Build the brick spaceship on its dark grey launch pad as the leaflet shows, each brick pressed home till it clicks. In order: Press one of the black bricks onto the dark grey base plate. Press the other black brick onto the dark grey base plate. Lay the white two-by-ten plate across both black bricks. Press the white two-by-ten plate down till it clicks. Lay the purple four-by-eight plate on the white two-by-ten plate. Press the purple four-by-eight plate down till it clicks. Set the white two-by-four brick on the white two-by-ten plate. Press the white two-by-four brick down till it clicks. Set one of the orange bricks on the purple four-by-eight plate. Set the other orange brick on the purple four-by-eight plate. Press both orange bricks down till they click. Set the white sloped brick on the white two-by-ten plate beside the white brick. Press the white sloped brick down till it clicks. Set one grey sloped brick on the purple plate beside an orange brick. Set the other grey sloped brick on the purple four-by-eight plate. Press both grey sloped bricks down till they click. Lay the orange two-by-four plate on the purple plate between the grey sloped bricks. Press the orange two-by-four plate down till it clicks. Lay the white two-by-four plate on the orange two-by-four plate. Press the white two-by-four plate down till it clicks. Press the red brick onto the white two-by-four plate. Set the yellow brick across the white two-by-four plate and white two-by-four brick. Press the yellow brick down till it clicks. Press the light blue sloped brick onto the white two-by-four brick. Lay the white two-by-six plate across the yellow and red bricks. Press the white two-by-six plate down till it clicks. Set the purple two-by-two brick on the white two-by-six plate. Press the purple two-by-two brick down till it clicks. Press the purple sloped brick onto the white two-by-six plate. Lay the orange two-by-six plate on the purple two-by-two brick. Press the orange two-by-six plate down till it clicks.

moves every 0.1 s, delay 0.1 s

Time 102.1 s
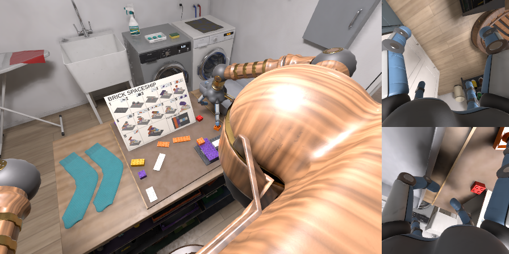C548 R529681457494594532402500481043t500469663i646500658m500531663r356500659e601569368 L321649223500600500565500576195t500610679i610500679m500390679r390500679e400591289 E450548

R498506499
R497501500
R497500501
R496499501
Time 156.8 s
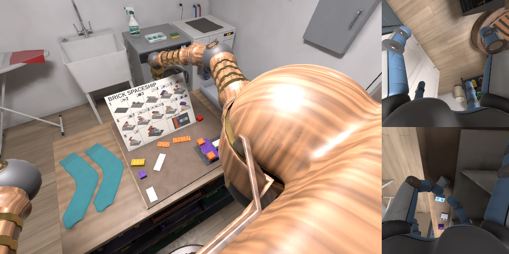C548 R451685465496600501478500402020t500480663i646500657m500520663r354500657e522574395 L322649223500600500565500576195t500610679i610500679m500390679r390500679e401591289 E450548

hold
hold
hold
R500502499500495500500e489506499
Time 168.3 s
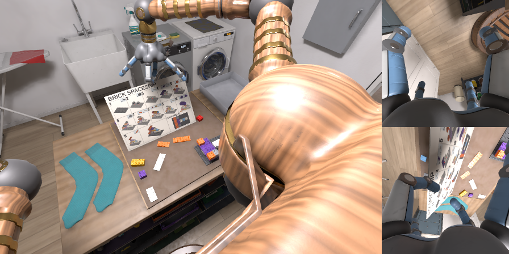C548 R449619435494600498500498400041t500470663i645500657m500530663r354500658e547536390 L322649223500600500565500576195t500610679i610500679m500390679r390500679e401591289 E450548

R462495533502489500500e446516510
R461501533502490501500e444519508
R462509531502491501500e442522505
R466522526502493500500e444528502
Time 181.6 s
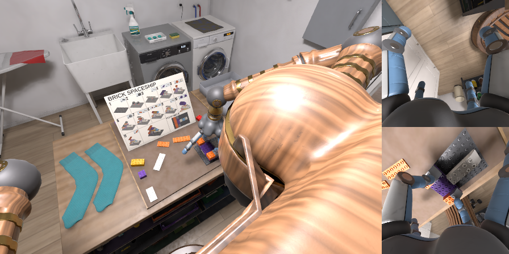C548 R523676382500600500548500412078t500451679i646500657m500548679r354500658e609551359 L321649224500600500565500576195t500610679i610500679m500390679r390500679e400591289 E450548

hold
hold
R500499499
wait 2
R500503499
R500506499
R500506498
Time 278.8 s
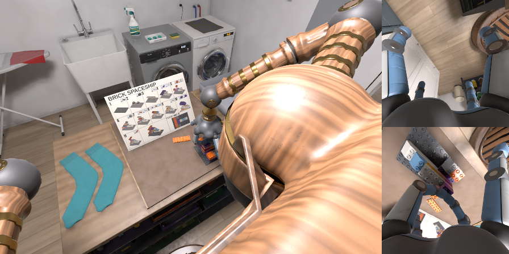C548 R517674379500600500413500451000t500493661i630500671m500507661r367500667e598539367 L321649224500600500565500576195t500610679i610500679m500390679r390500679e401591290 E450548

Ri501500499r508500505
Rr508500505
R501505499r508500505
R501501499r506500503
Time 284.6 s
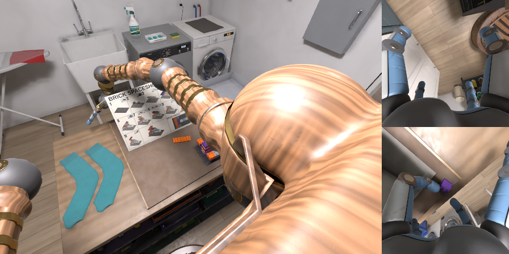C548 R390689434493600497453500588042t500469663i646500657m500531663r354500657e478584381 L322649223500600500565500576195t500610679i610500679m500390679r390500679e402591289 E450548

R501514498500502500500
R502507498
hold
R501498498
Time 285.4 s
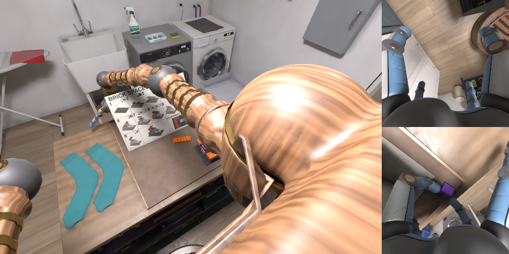C548 R390694434493600497456500590031t500475663i646500657m500526663r354500657e476588380 L322649223500600500565500576195t500610679i610500679m500390679r390500679e402591289 E450548

Rt500502498i497500502m500496497r502500501
Rt500504496i493500506m500492494r505500504
Rt500508495i492500506m500487493r507500506
Ri492500506r508500506
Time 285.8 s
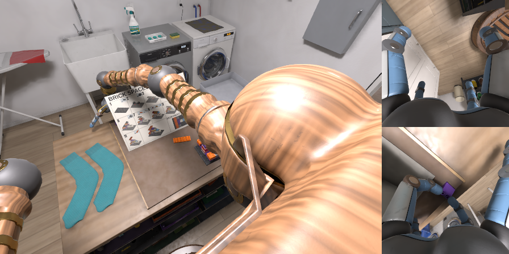C548 R390694434493600497456500590025t500478662i642500661m500522662r357500660e476588380 L322649223500600500565500576195t500610679i610500679m500390679r390500679e402591289 E450548

Ri492500506r508500506
Ri492500505r508500506
Rt500508495i492500505r508500505
Ri492500505r508500505
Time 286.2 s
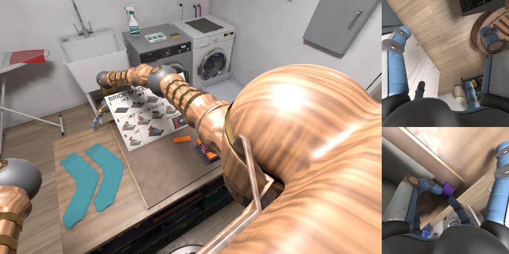C548 R390694434493600497456500590025t500478663i632500668m500522663r367500668e476588380 L322649223500600500565500576195t500610679i610500679m500390679r390500679e402591289 E450548

Ri493500504r508500505
R501498497i493500504m500487492r508500505
R498490495500498500500i493500504r509500505
R494481491500494501500
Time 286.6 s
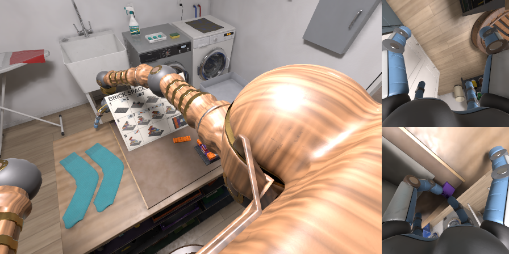C548 R390694434494600497455500589025t500478663i623500673m500522663r375500673e476587380 L322649223500600500565500576195t500610679i610500679m500390679r390500679e402591289 E450548

R485476482501487501500i494500503r505500502e490487498
R477475471502479500500i495500503r504500502e483485494
R472480461502475499500e481490490
R475486456502473499500e483491490
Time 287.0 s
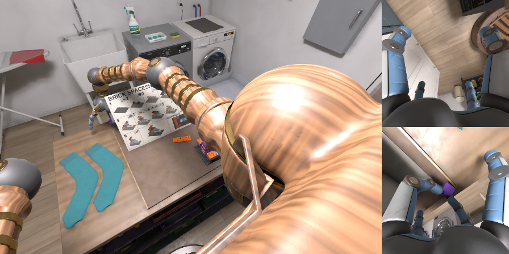C548 R382684425494600497435498576025t500478663i617500677m500522663r382500676e474578380 L322648223500600500565500576195t500610679i610500679m500390679r390500679e401591289 E450548

R483487451502472500500
R494486450502472500500
R507486450502471499500
R515484452501470499500e513482508
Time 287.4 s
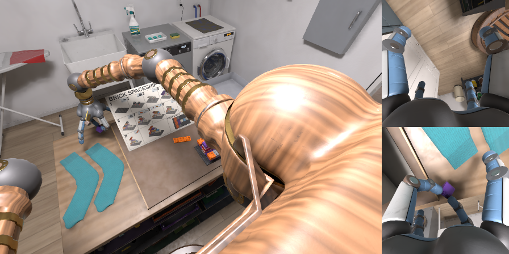C548 R376679404496600499409496541025t500478663i615500677m500522663r383500677e477571382 L323649223500600500565500576195t500610679i610500679m500390679r390500679e402591289 E450548

R524483458500471499500e519480510
R531484463500471499500e524483511
R536486470500471499500e527485511
R539488475500471498500e525486509
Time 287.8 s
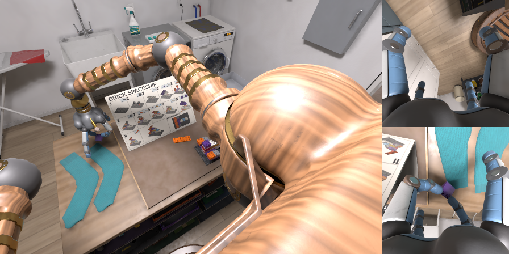C548 R387673386497600500400497496025t500478663i615500677m500522663r383500677e488561388 L322649223500600500565500576195t500610679i610500679m500390679r390500679e402591289 E450548

R541490478500471498500e528489509
R542489480500470498500e527490508
R543490482500470498500e529488507
R544491483500471498500e530488506
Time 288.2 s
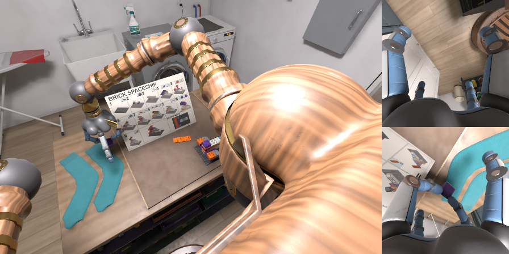C548 R405668377499600501412499452025t500478663i615500677m500522663r383500677e502553391 L322649223500600500565500576195t500610679i610500679m500390679r390500679e402591289 E450548

R546491484500472498500e531488505
R548491486500472498500e533488504
R550493492500474498500e536489503
R552495497500477498500e537490501
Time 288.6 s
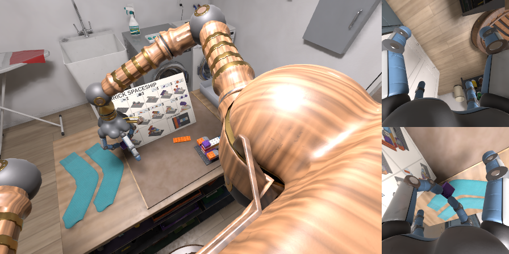C548 R425664371500600501441501419025t500478663i615500677m500522663r383500677e518546393 L322649224500600500565500576195t500610679i610500679m500390679r390500679e401591289 E450548

R553496501500480497500e540490500
R553497503500482498500e541490498
R552498505500483498500e541489496
R552498505499484498500e542490494
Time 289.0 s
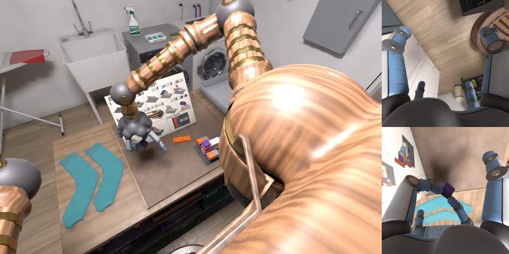C548 R449663372501600502469503405025t500478663i615500677m500522663r383500677e538540392 L322649224500600500565500576195t500610679i610500679m500390679r390500679e401591289 E450548

R552498506499484498500e543491492
R552498506500484498500e541489489
R552499506500484498500e547499488
R552499506500484498500e553508486
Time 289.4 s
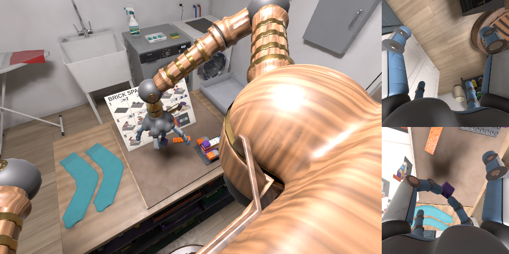C548 R472662375503600502494503400025t500478663i615500677m500522663r383500677e560536387 L322649224500600500565500576195t500610679i610500679m500390679r390500679e401591289 E450548

R552499506500484498500e548502483
R552499506500484498500e542495480
R552499505500484498500e548504476
R552501505500484498500e547506474
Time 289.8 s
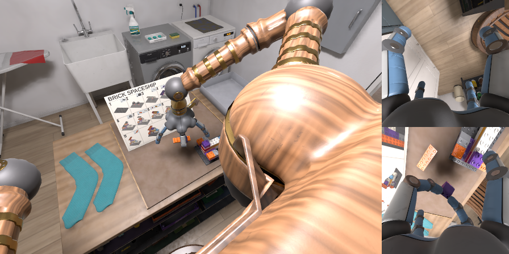C548 R495663378505600503520502402025t500478663i615500677m500522663r383500677e583537377 L322649224500600500565500576195t500610679i610500679m500390679r390500679e401591289 E450548

R552503506500484498500
R548504506500486498500
R528503503500492498500
R509500500500497499500
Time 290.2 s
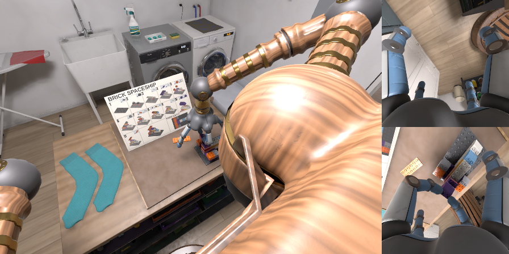C548 R516664381506600504541501409025t500478663i615500677m500522663r384500677e597535366 L321649224500600500565500576195t500610679i610500679m500390679r390500679e400591289 E450548

hold
hold
hold
hold
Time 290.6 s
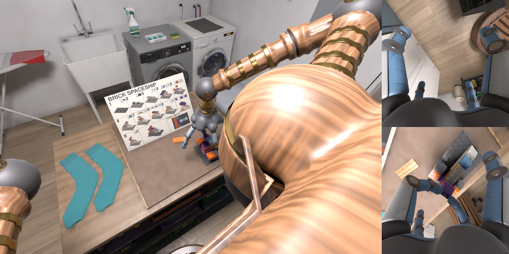C548 R517664381507600504542501409025t500478663i615500677m500522663r384500677e597534366 L321649224500600500565500576195t500610679i610500679m500390679r390500679e401591289 E450548

R513504500500496500500t500512491i502500499m500482487r499500499
R523511502500493499500t500514489i501500499m500479484r500500499
R518516501500495499500m500478484
R506517500i499500500r501500500
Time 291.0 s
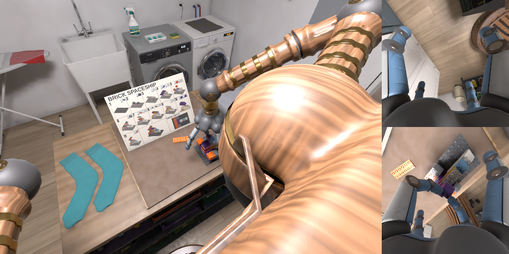C548 R523668382507600504548500412025t500478663i616500677m500522663r384500676e600536364 L321649224500600500565500576195t500610679i610500679m500390679r390500679e400591289 E450548

R500511499
hold
hold
hold
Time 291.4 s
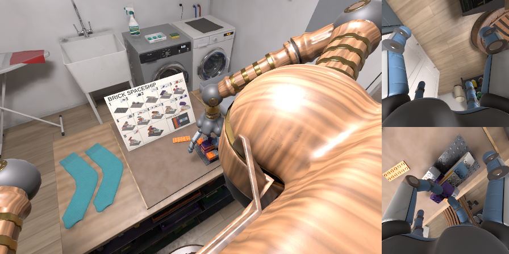C548 R523672382507600504548500413024t500478663i615500677m500522663r384500676e600539365 L321649224500600500565500576195t500610679i610500679m500390679r390500679e400591289 E450548

R499500498
R497501497501500498500
R498501498
R499501498
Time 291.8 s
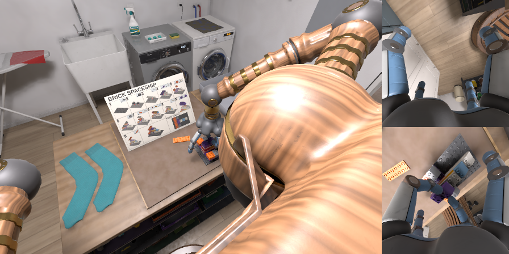C548 R522672382509599505549500413024t500478663i615500677m500522663r384500676e598540367 L321649224500600500565500576195t500610679i610500679m500390679r390500679e400591289 E450548

R500502498
R500502498
R500503498
R500505498
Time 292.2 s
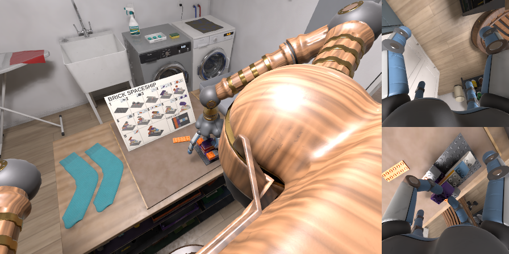C548 R522674382509599505548500413024t500478663i615500677m500522663r384500676e598541367 L321649224500600500565500576195t500610679i610500679m500390679r390500679e400591289 E450548

R500506499
R501507499
R501506499
R501506499
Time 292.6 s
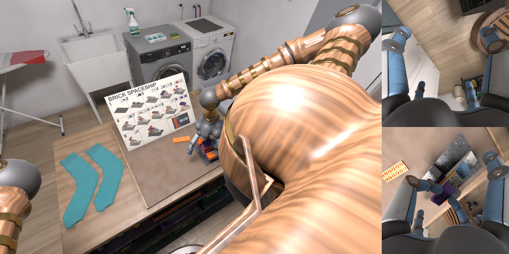C548 R522675382509599505548500413025t500478662i615500677m500522663r384500676e598542368 L321649224500600500565500576195t500610679i610500679m500390679r390500679e401591290 E450548

hold
R500506499
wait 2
R501502498
R501499498t500511493m500483489
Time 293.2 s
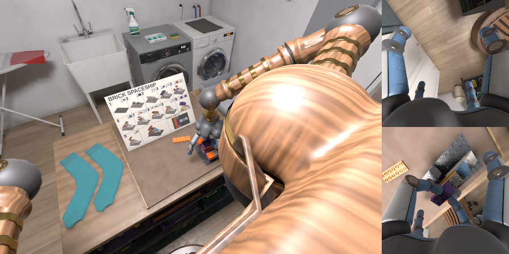C548 R522675382509599505548500413025t500478662i615500677m500522663r384500676e598542368 L321649224500600500565500576195t500610679i610500679m500390679r390500679e401591290 E450548

R501498498t500504498m500494497
Rt500499500m500500499
Rm500501500
R500499499t500498500m500503500
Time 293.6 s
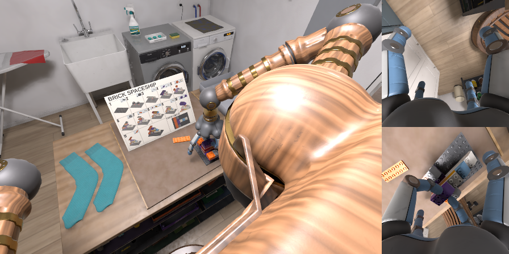C548 R522675382509599505548500413025t500477662i615500677m500522662r384500676e599542367 L321649224500600500565500576195t500610679i610500679m500390679r390500679e400591289 E450548

Rt500497499m500504500
Rt500495500i510500495m500506500r490500495
Ri517500491r480500489
Ri517500490r482500490
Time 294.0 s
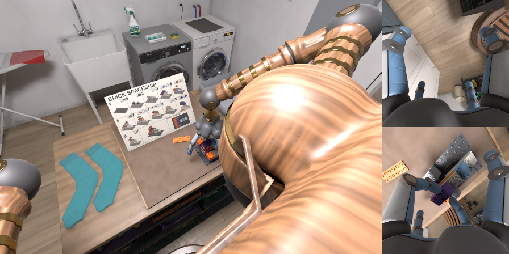C548 R522675382509599505548500413036t500472662i624500673m500528662r375500672e598542367 L321649224500600500565500576195t500610679i610500679m500390679r390500679e400591289 E450548

Ri516500489r485500490
R500497498i513500491r488500491
R497489499500501500500i509500493r490500492
R492481501500503501500t500499500i507500495m500501500
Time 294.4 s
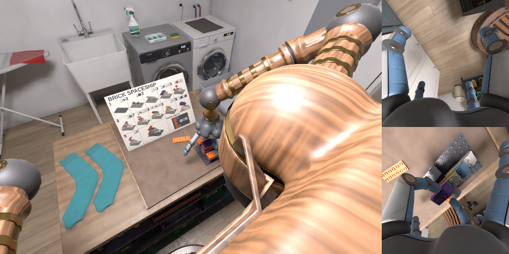C548 R522673382509599505548500412038t500471662i642500661m500529663r357500660e598540367 L321649224500600500565500576195t500610679i610500679m500390679r390500679e400591289 E450548

R481482506500505502500e487491507
R470488512499507502500
R462501518499509503500r499500499
R460515521499509503500
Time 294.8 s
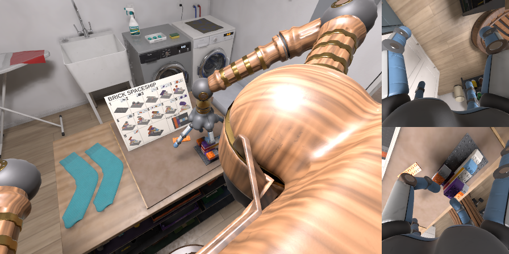C548 R509669388506600503538500408039t500471662i645500659m500529663r355500658e591540373 L321649224500600500565500576195t500610679i610500679m500390679r390500679e400591290 E450548

R462525521499509503500i501500499
R465529520500508503500e472536523
R468531518500508503500e472535520
R470530516500508503500i502500498e473533517
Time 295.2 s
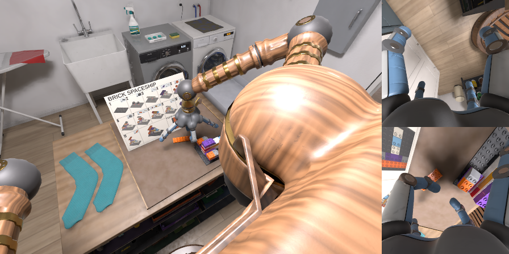C548 R493681397503600500526499403039t500471662i644500659m500530663r354500657e579555382 L322649224500600500565500576195t500610679i610500679m500390679r390500679e401591289 E450548

R476525513501506502500
R483517509501504502500
R492508503
R498501500
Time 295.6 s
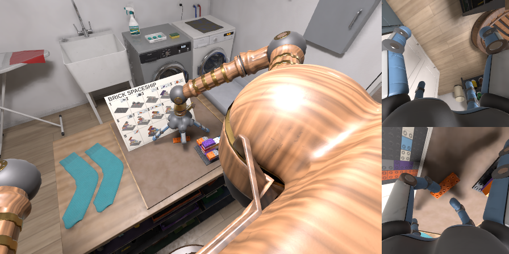C548 R486690401500600500519499402039t500471662i644500659m500530663r354500657e573564386 L322649223500600500565500576195t500610679i610500679m500390679r390500679e401591289 E450548

hold
hold
hold
hold
R500500499
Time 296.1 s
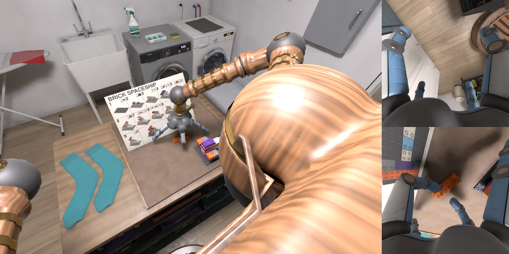C548 R485690402500600500519500402039t500471662i644500659m500530663r354500657e573564386 L322649224500600500565500576195t500610679i610500679m500390679r390500679e401591289 E450548

R500500499
hold
hold
R500507499
R500514499500501500500
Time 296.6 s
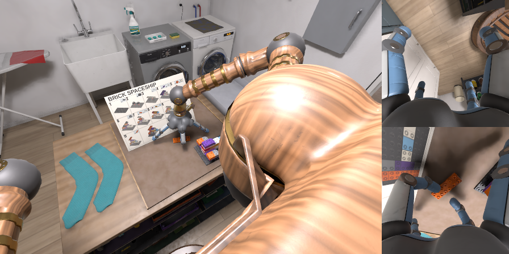C548 R485691402500600500519500402039t500471662i644500659m500530663r354500657e573566386 L322649224500600500565500576195t500610679i610500679m500390679r390500679e401591289 E450548

R501516499
R501514499
R500508498
hold
